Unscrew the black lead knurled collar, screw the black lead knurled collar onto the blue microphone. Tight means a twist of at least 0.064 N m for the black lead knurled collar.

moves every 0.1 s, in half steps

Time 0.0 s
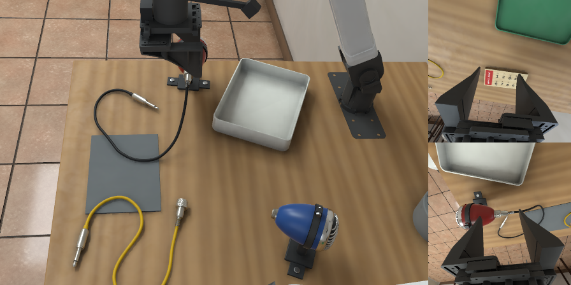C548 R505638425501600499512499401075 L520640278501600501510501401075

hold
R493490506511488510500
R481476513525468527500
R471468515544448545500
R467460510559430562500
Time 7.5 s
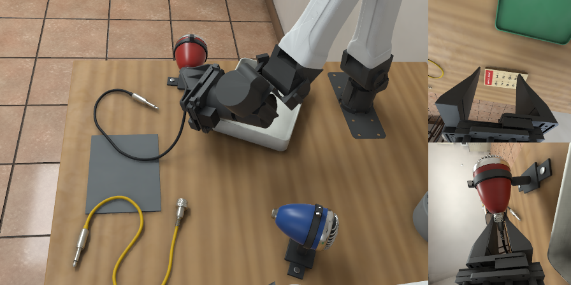C548 R500645426419530550535594502018 L520640278501600501510501401075

R570556518502498343500
R582544517500498323500
R590530515497496311500
R585518510496498316500
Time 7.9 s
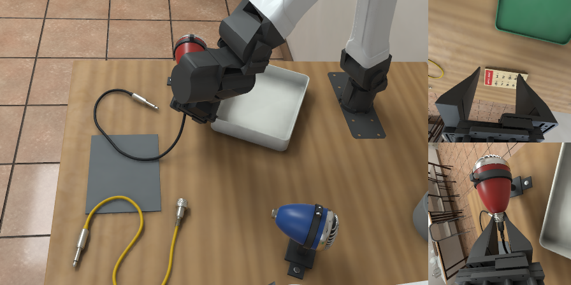C548 R500648425457577548588548502018 L520640278501600501510501401075

R574506507494498333500
R546504501494498374500
R511502495494500427530
R474492488497502505500
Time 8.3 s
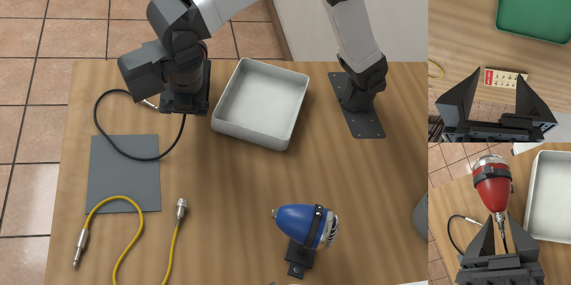C548 R501649425502589546600497501042 L520640278501600501510501401075

R444480483500504574500
R441466486501510628500
R441442486498514667500
R446420482493514689500
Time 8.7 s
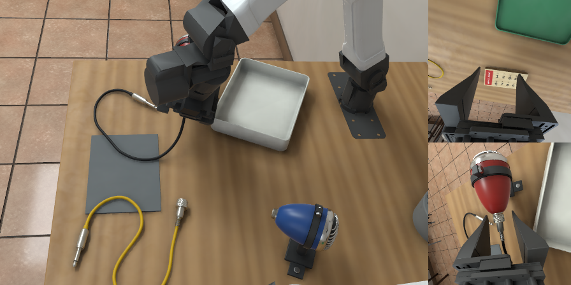C548 R500649425475584548596528502048 L520640278501600501510501401075

R453412485488516694500
R471418493490516678500
R484426496491516655500
R494438499494512625500
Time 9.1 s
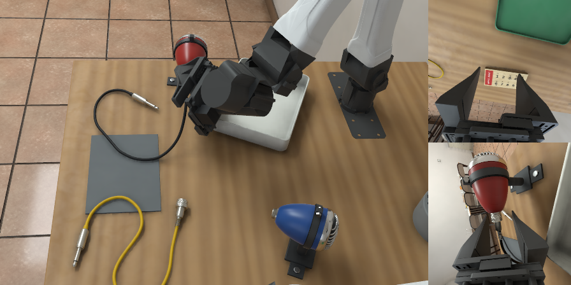C548 R500646425423541549548588502048 L520640278501600501510501401075

R500450502495510598500
R505478503501506562500
R507504504507502527466
R505516503505498495500
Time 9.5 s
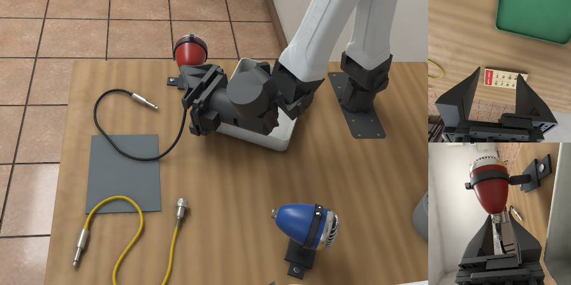C548 R501645426416519550523597503025 L520640278501600501510501401075

R502524501503496468500
R518542506502496432500
R536550512502496399500
R555556513502496368494
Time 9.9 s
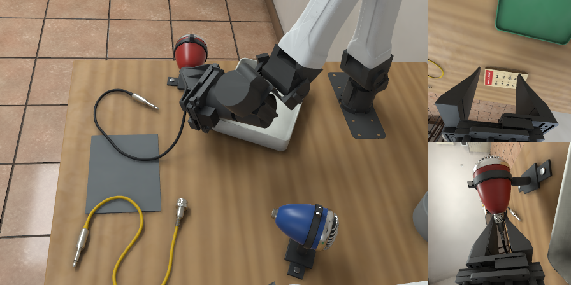C548 R500645426420534550540591502018 L520640278501600501510501401075

R570556518502498343500
R582544515500496323500
R590530513497496311500
R586516508496496316500
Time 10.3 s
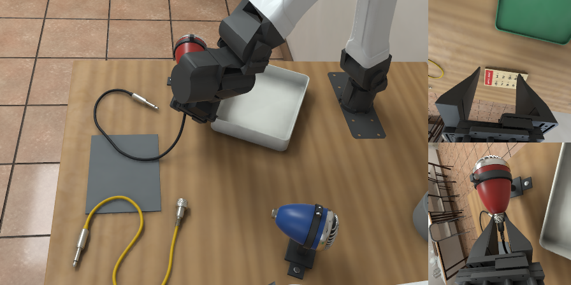C548 R500648426457577548588547502018 L520640278501600501510501401075

R573506503494498333500
R545504499494500376500
R517504496494500419500
R507502494495500456500
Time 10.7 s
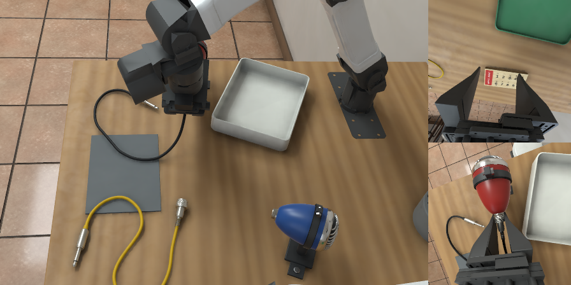C548 R502650426504588547600494502018 L520640278501600501510501401075

hold
hold
hold
R469492483497504546530
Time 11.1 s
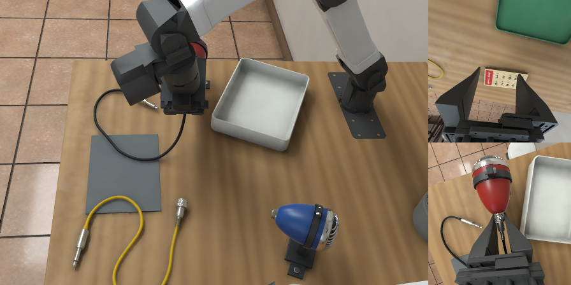C548 R502650426508588547599489502018 L520640278501600501510501401075

R440482474497508596500
R430464474497510645500
R428438475495512678500
R435420479491514696500
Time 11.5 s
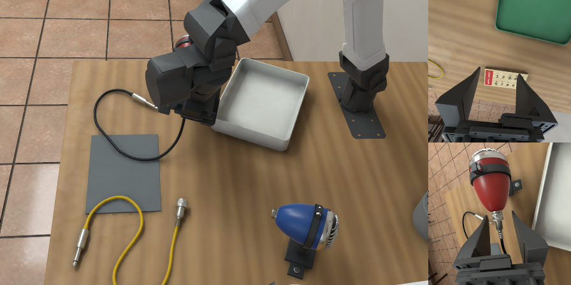C548 R500649424466581548593537503048 L520640278501600501510501401075

R447414486488518694500
R468418494490518676500
R481420498490516653500
R492434500494512625500
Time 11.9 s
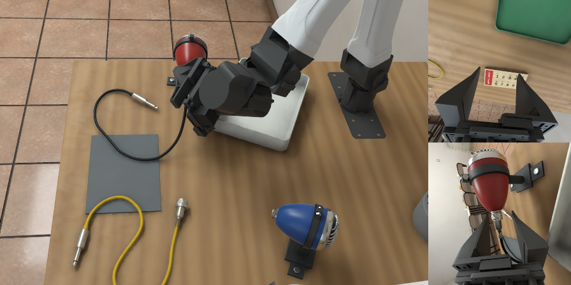C548 R499646424423542548549587502048 L520640278501600501510501401075

R501448504497510597500
R503476503501506564500
R504504501505502528466
R502516500505498497500
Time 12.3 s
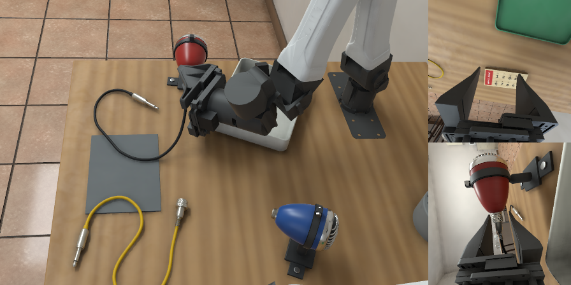C548 R500645425416519550524597503027 L520640278501600501510501401075

R502522500501496469500
R518540506502496432500
R538550513502496399500
R557554515500498368494
